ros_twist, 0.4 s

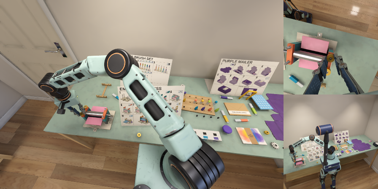R 268 570 138, 0 0 -100, -47 88 0, 23. Base. Head 6 53. Camera -6 143 757, 60 6 -80, 11 -99 0

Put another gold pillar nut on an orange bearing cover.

twist: {linear: {x: 0.002, y: -0.002, z: -0.002}, angular: {x: 0.00, y: 0.00, z: -1.07}}
gripper: {position: 0.014}
cmd_vel: {linear: {x: 0.000, y: 0.000}, angular: {z: 0.000}}
head: {pan: 0.00, tilt: 0.00}
